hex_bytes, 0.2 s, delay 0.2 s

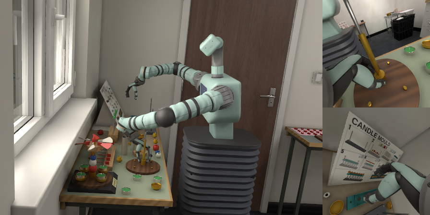R -154 466 2169, 0 100 0, -75 0 66, 60, tips 13 3 105, 20 76 105, 5 76 105. L -29 652 1560, 7 89 -45, -99 -1 -17, 21, tips 14 -21 105, 20 -55 105, 5 -55 105. Base. Camera 689, 2 23 97, 100 -9 0

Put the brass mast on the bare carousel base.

8008008008008008004028008008008008008008008008008017F580160F801BAAEC6800800800800800800800800800800800800
